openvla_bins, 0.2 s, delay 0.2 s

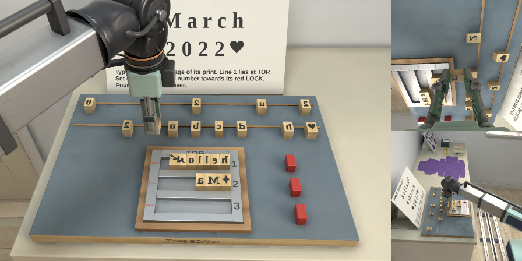R -81 -19 698, 1 70 72, 2 -72 69, 27. Camera 584, -1 -70 -72

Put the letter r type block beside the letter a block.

142 151 117 128 128 128 48
